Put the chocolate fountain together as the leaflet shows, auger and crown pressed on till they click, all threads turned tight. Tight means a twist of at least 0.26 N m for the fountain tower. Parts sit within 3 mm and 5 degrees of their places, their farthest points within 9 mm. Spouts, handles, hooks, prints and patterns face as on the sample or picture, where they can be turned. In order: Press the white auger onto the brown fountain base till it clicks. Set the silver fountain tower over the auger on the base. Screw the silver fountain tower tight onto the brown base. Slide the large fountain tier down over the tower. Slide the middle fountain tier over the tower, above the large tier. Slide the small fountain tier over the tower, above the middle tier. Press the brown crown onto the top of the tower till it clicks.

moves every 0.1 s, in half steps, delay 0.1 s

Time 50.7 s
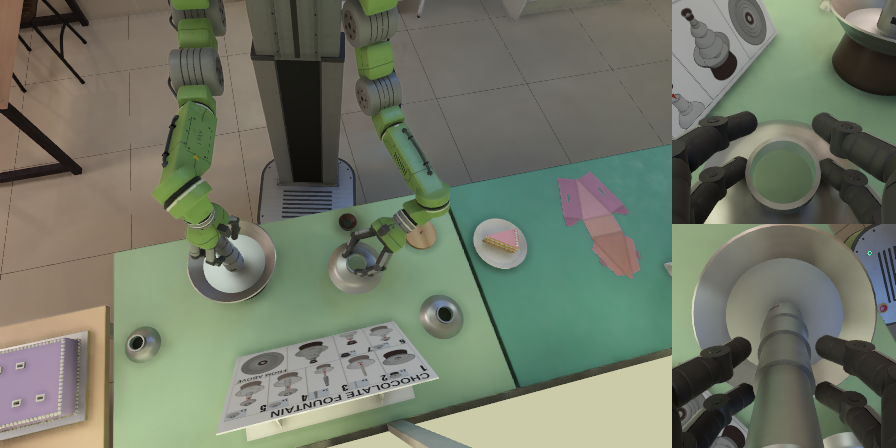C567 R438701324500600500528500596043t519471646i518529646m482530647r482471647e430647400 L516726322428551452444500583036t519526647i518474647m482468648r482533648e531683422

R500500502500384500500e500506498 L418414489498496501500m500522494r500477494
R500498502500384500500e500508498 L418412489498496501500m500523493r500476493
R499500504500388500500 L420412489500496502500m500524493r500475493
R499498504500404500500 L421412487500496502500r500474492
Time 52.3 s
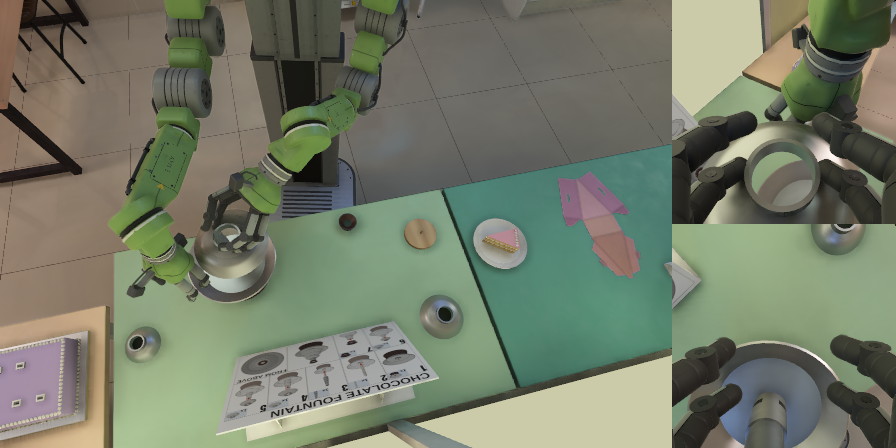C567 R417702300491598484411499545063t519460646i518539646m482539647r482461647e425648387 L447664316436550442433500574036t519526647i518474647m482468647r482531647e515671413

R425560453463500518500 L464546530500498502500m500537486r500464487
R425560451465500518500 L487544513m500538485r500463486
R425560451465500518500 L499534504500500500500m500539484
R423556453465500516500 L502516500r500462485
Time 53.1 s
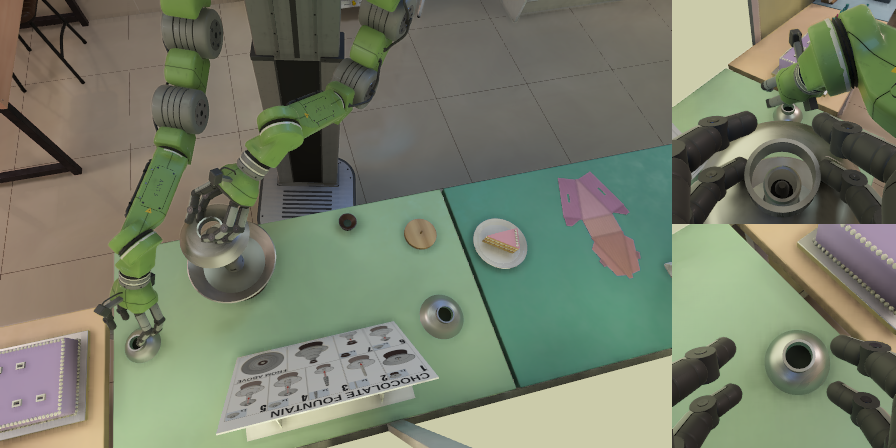C567 R385725279471578444411500545063t519460646i518539646m482539647r482461647e418664389 L437675323437550441431500573036t519526647i518474647m482468647r482531647e516673420

R480516489488500505500
R493506496493500502500
hold
hold
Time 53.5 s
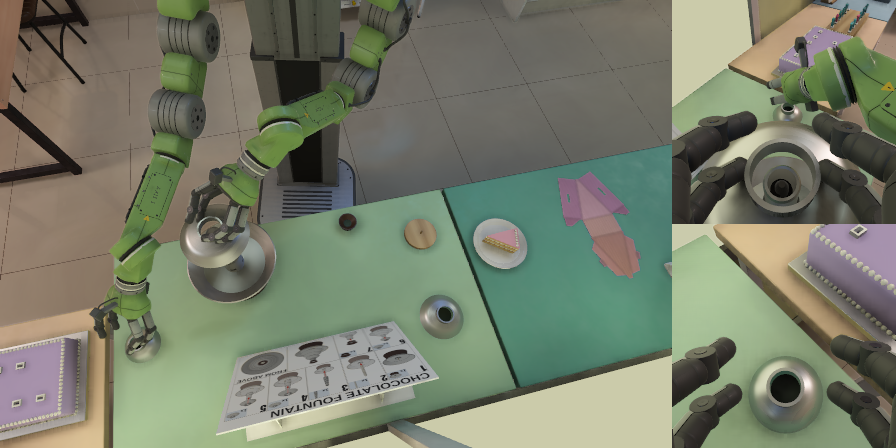C567 R380729275468571437411500545063t519460646i518539646m482539647r482461647e416666388 L437675323437550441431500573036t519526647i518474647m482468647r482531647e516673420

hold
R501498502
L503498503
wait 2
L503498503
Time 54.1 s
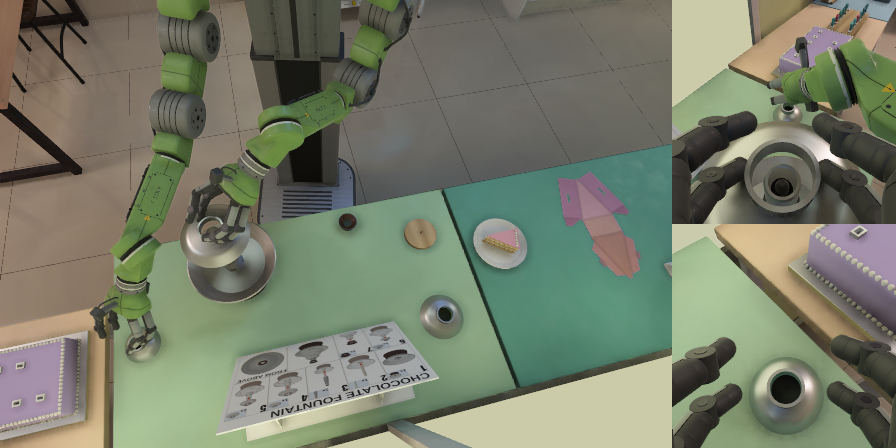C567 R380729275468571437411500545063t519460646i518539646m482539647r482461647e416666388 L437675323437550441431500573036t519526647i518474647m482468647r482531647e516673420

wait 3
L501506502
L500518502
L500534502
L500548500498500501500
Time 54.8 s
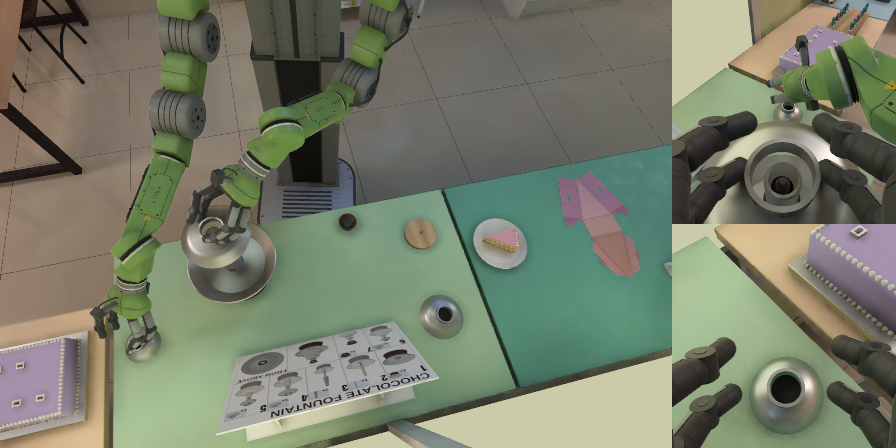C567 R380729275468571437411500545063t519460646i518539646m482539647r482461647e416666388 L437676323437550441431500573036t519526647i518474647m482468647r482531647e516674420

L501562502
L503572503
L503574503
L501570502
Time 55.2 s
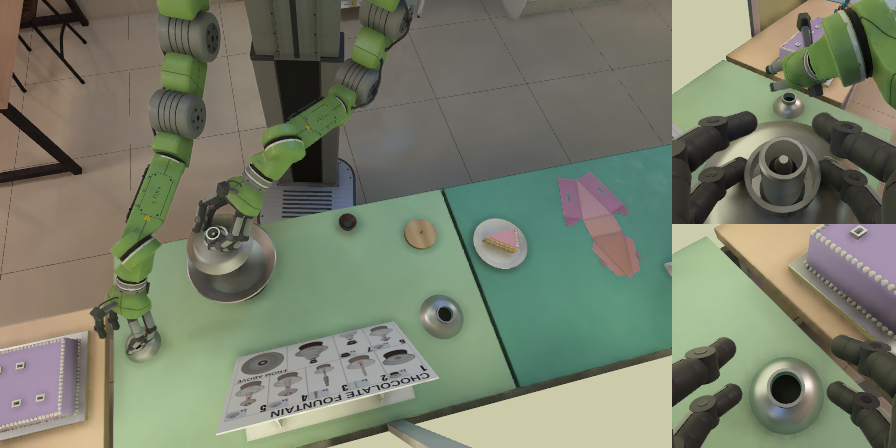C567 R380729275468571437411500545063t519460646i518539646m482539647r482461647e416666388 L437689323437549440431500573036t519526647i518474647m482468647r482531647e518676423

L501556502
L501540502
L501526502
L501520502
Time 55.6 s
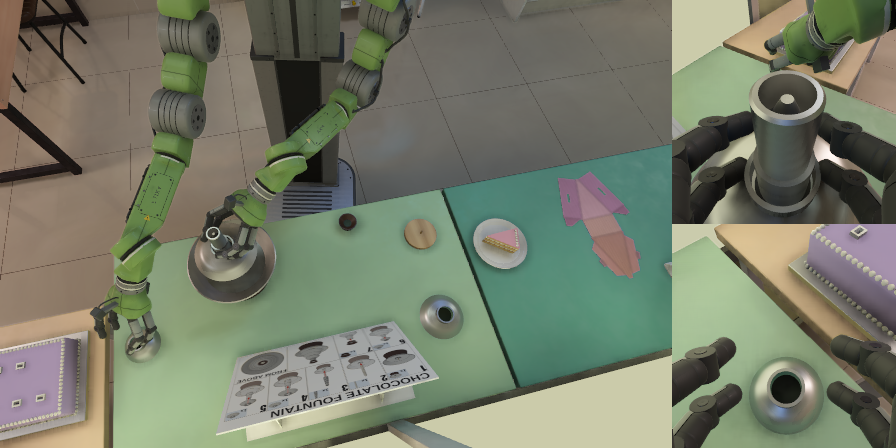C567 R380729275468571437411500545063t519460646i518539646m482539647r482461647e416666388 L437701323436549440431500573036t519526647i518474647m482468647r482531647e519679425

L503522503
L503526503
L501534502
L501538502t500503499i500496500m500539484r500462484
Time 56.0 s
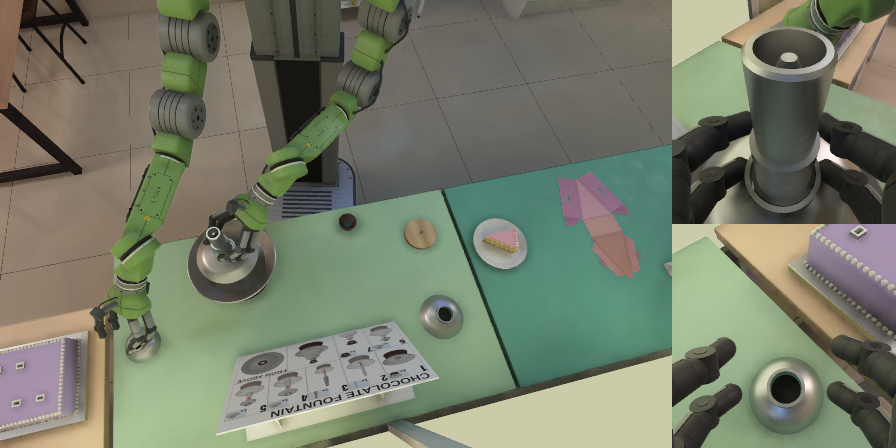C567 R380729275468571437411500545063t519460646i518539646m482539647r482461647e416666388 L437706323436549440431500573036t519526647i518474647m482468647r482531647e519679425

L503530503t500509500i500491500m500534487r500467487
L503520503t500512500i500488500m500529489r500471489
Lm500528489r500473489
Lm500526490r500474490
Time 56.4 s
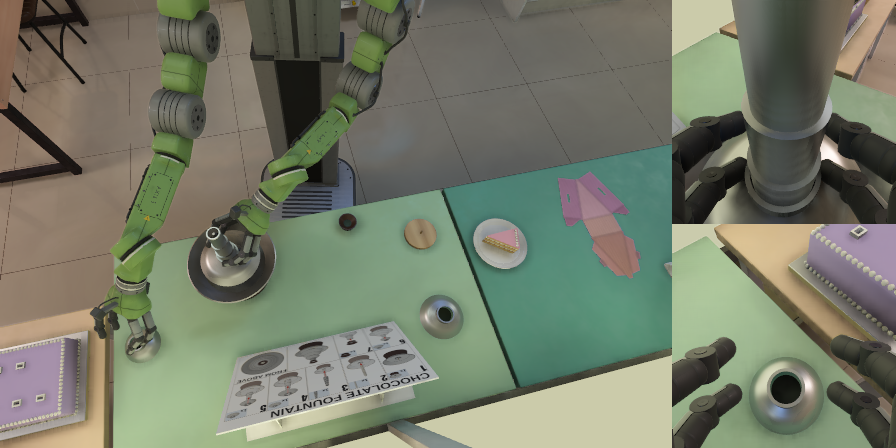C567 R380729275468571437411500545063t519460646i518539646m482539647r482461647e416666388 L437713323436549440432500573051t519534647i518467647m482468647r482532647e519680425

Lm500525491r500475491
Lm500524491r500476492
R503496503 L505498505i500499500m500522492r500477493
L512496511t500504500i500496500m500518494r500482495
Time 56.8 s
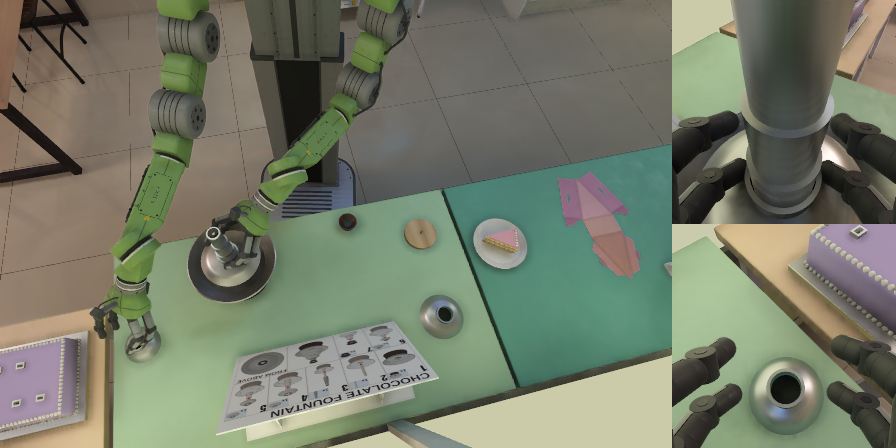C567 R379729275468571437411500545063t519460646i518539646m482539647r482461647e416666388 L437713323436549440431500573061t519539647i518462647m482468646r482532646e519680425

L520494519m500516495r500484495
L539490536m500514496r500486496
L559486553m500513497r500488497
L579482558500494498500i500499500m500509498r500493498
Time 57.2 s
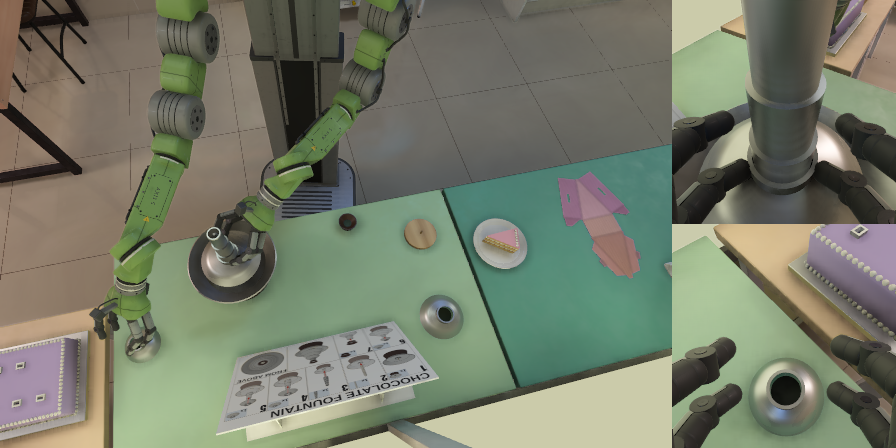C567 R379729275469571437411501545063t519460646i518539646m482539647r482461647e416666389 L441712327437549440431500573068t519542647i518458647m482474644r482525644e522681428

L591486549500488498500m500490503r500511503
L601498518502478499500m500481504r500519504
L604510486502468499500m500481503r500518503
L606516468503462497500r500512501
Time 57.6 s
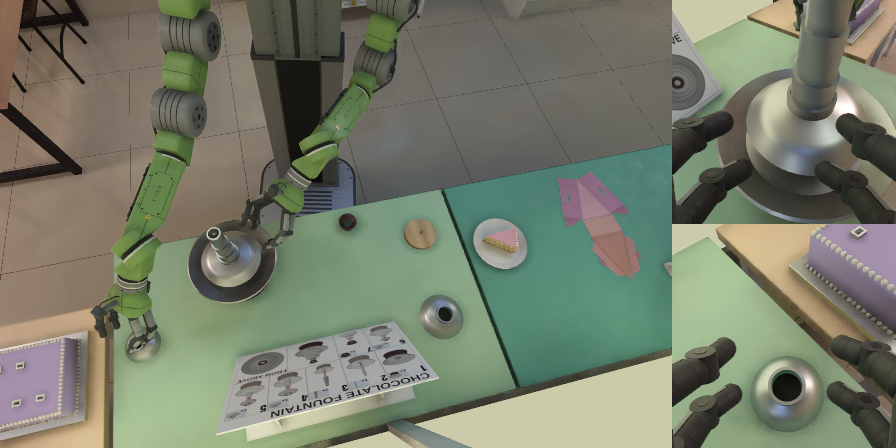C567 R380728276468571437411500545063t519460646i518539646m482539647r482461647e416666388 L461710334444550434424500565068t519542647i518458647m482466646r482534646e530679443

L607518464505460497500m500494500
L609514465505458497500
L609514467503458497500
L609516467503458497500
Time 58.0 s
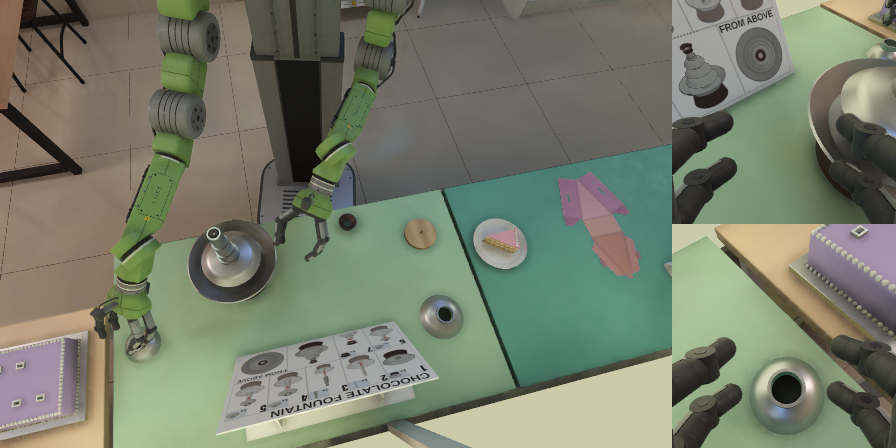C567 R380729275468571437411500545063t519460646i518539646m482539647r482461647e416666388 L483714326464553423409499542069t519542647i518458647m482458646r482542646e530678447

L609518465503458497500
L610516463504458499500
L610516463504460499500
L610516463504460499500
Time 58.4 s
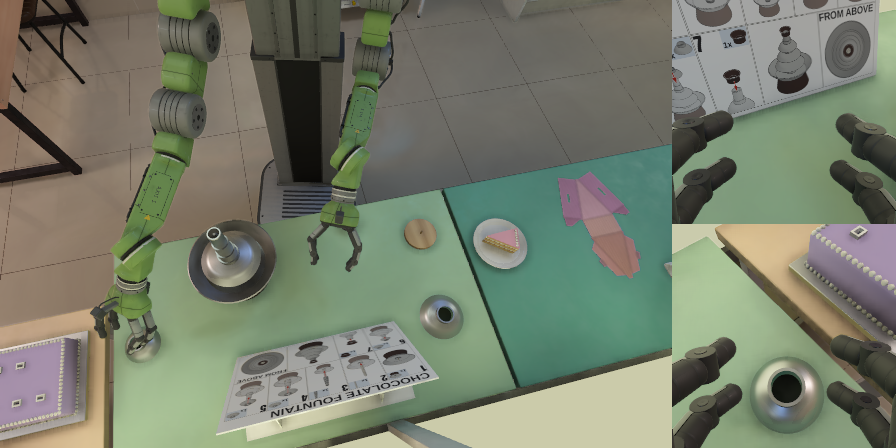C567 R380729275468571437411500545063t519460646i518539646m482539647r482461647e416666388 L505718318487556418401499515069t519542647i518458647m482458646r482542646e528679446

L609516465505458497500
L609514465504458499500
L609514465504458499500
L610516463504458499500
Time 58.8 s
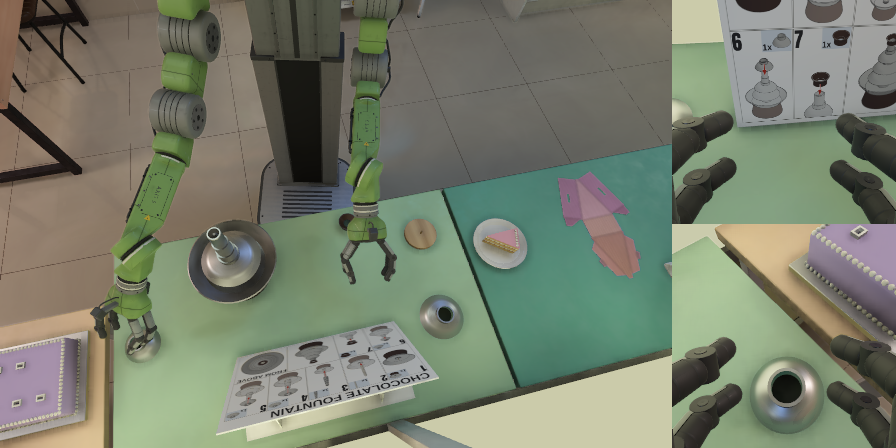C567 R380729275468571437411500545063t519460646i518539646m482539647r482461647e416666388 L528722311510559420401499487069t519542647i518458647m482458646r482542646e526680439

L608514462504458499500
L608514462504458501500
L610514463504458501500
L610514463504460501500
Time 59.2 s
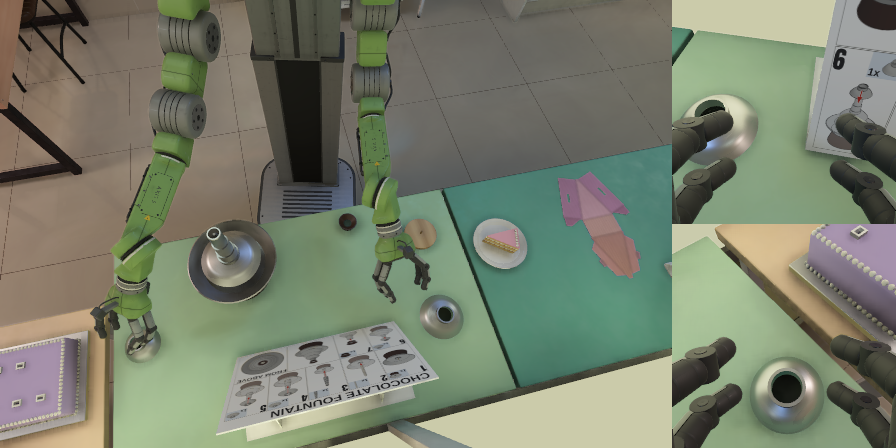C567 R380729275468571437411500545063t519460646i518539646m482539647r482461647e416666388 L551725303532561428409499459069t519542647i518458647m482458646r482542646e526680427

L605514464504460501500
L592512469504464501500
L576510475504470501500
L554506482502480500500
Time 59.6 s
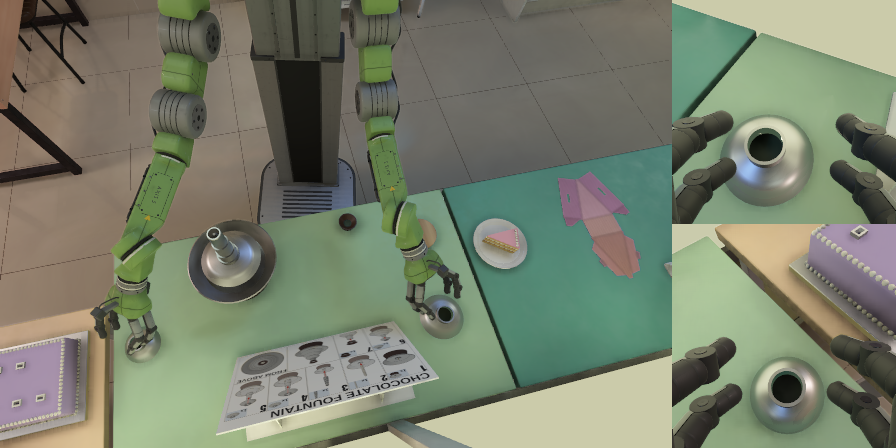C567 R380729275468571437411500545063t519460646i518539646m482539647r482461647e416666389 L571729296548564440422500438069t519542647i518458647m482458646r482542646e529678411

L533500490500488500500
L517498498500494500500
hold
hold
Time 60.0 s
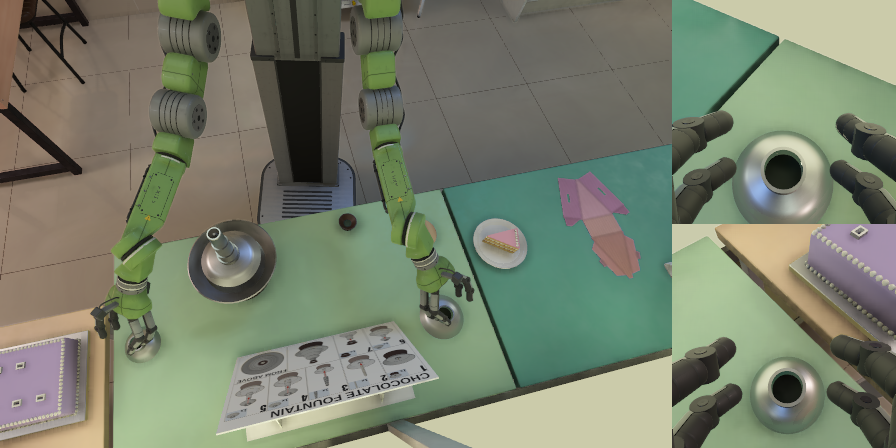C567 R380729275468571437411500545063t519460646i518539646m482539647r482461647e416666389 L578729294553564444427500432069t519542647i518458647m482458646r482542646e531677404

hold
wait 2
L500500502
L498500501
hold
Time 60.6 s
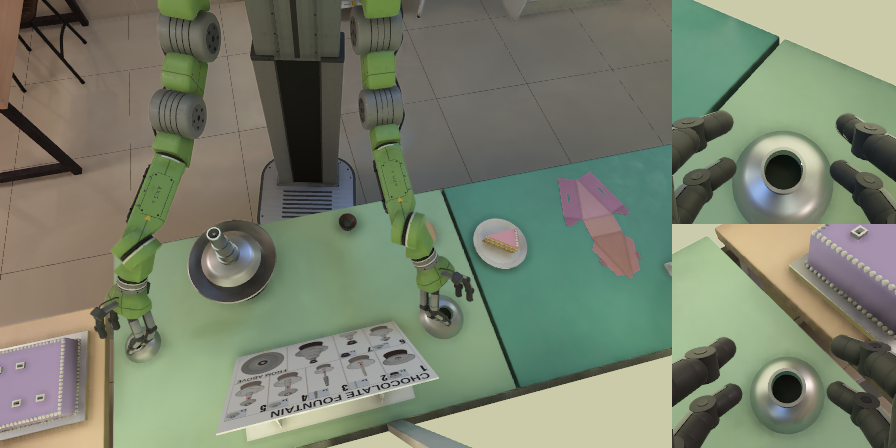C567 R380729275468571437411500545063t519460646i518539646m482539647r482461647e416666389 L578729294553564444427500432069t519542647i518458647m482458646r482542646e531677404

hold
hold
L502514499t500495500i500505500m500505500r500495500
L505532495t500490499i500514499m500514499r500486499
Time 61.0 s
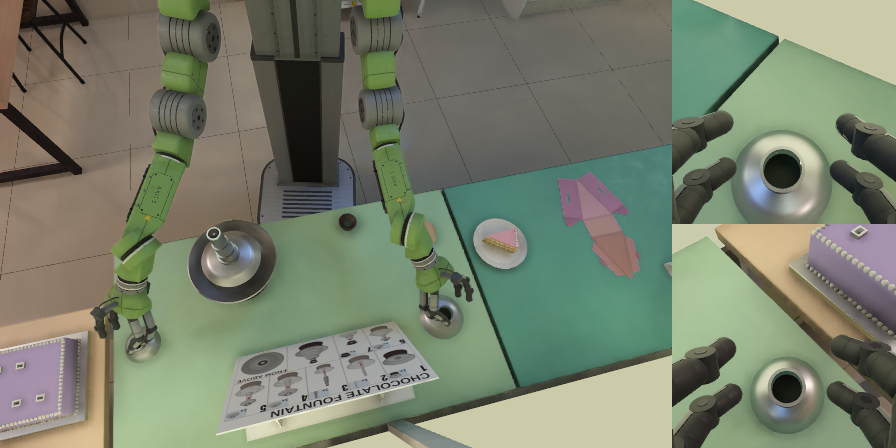C567 R380729275468571437411500545063t519460646i518539646m482539647r482461647e416666389 L577730294553564444427500432068t519542647i518458647m482458646r482542646e531677404

L510554492t500498500i500502500m500502500r500498500
L511564490t500495499i500507499m500507499r500493499e509502469
L510556492t500485497i500519496m500519496r500481496e509502471
L507536496t500497500i500505500m500505500r500495500e505500479
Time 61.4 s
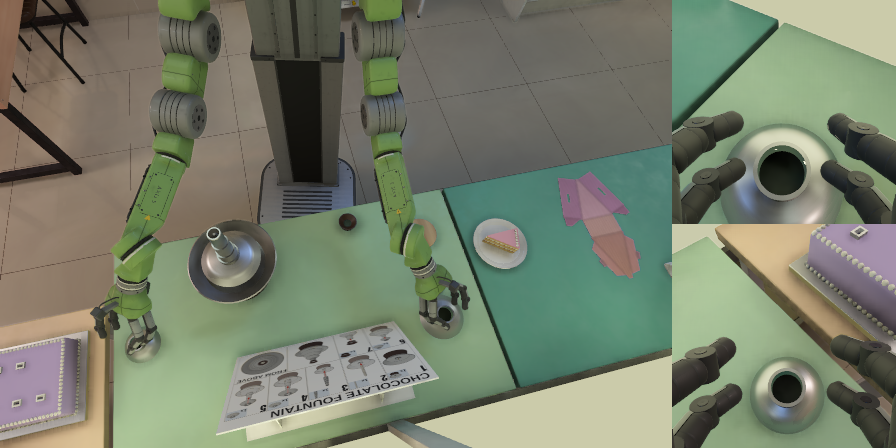C567 R380729275468571437411500545063t519460646i518539646m482539647r482461647e416666389 L579741292553564444427500432053t519535646i518466646m482466646r482534646e532677400

Re499490494 L504514499t500503501i500496501m500496501r500504501e503496486
Lm500494502r500507502e501498494
hold
L500500502m500498500r500502500
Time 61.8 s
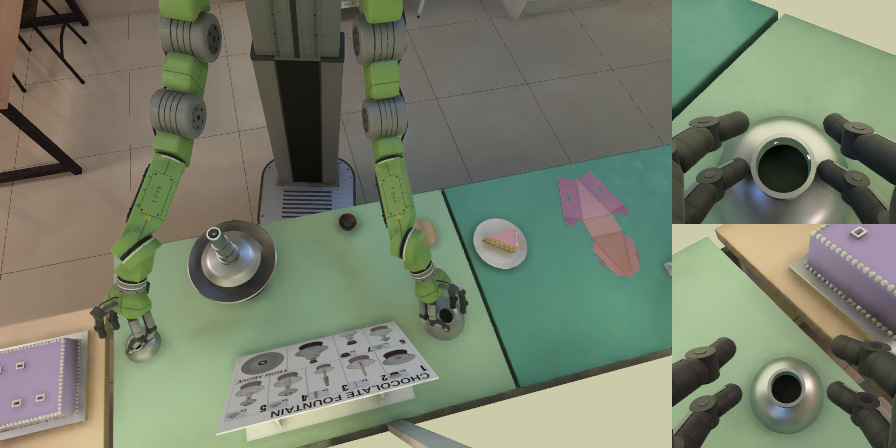C567 R380729275468571437411500545063t519460646i518539646m482539647r482461647e416666389 L580744291553564444427500432050t519534647i518468646m482466647r482534647e533677397

L500498502
L502496499
L507496498t500497500i500502500m500503500r500497500
L505498497t500492500i500505500m500509500r500492500
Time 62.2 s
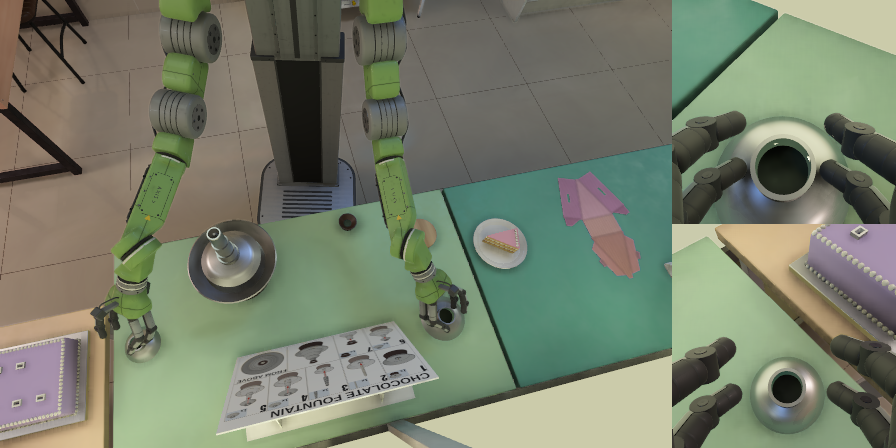C567 R380729275468571437411500545063t519460646i518539646m482539647r482461647e416666389 L580745290553564444427500432052t519534647i518466646m482465646r482535646e533677397

L502498499t500493500m500510500r500490500
Lt500495500i500505500m500505500r500495500
Lt500496500i500505500m500499500r500501500
Li500505500
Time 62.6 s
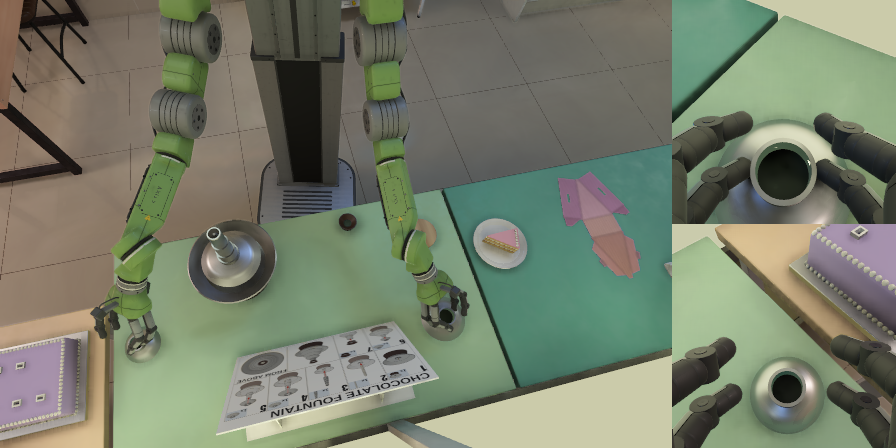C567 R380729275468571437411500545063t519460646i518539646m482539647r482461647e416666389 L581744290553564444427500432039t519527647i518472646m482470647r482531647e533676396

Lt500496499i500505499m500507498r500492498
Lt500486495i500519493m500525492r500475492
Lt500476490i500533485m500539484r500461484
Lt500476489i500533483m500543480r500457480
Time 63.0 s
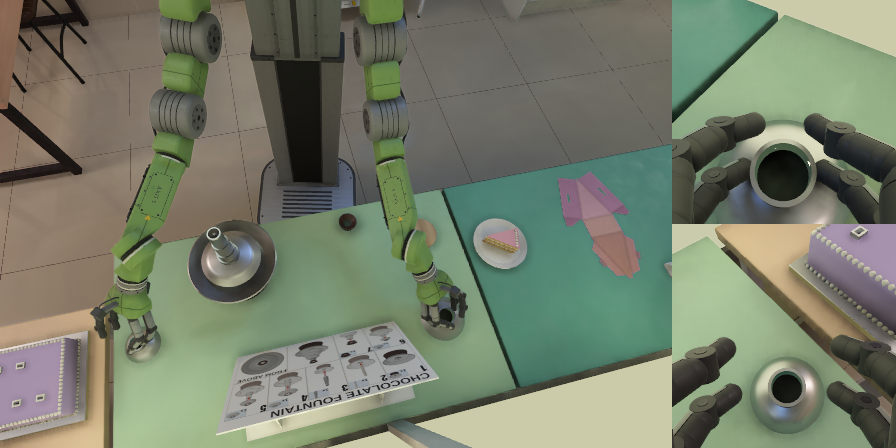C567 R380729275468571437411500545063t519460646i518539646m482539647r482461647e416666389 L581745290553564444427500432015t519516644i518485643m482471646r482529646e533676396

L500496502t500513504i500485506m500505500r500494500
L500486502m500505501
L499474504t500515505m500506500r500492500
L497456503m500508499r500490499
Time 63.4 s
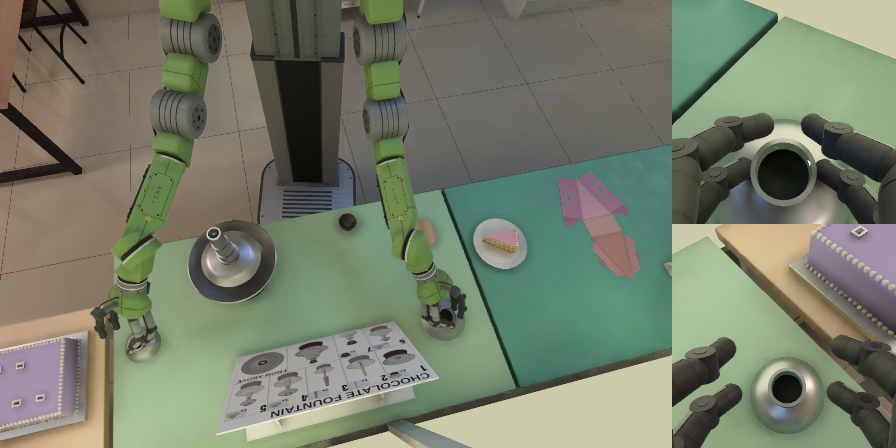C567 R380729275468571437411500545063t519460646i518539646m482539647r482461647e416666389 L581743290553564444427500432024t519521645i518481645m482470647r482530647e533676396

L490446506500502500500t500501501m500510499r500489499
L476442507500510500500m500511498r500488498
L458448512500516500500m500512498r500488498
L436448517500522500500m500513497r500487497
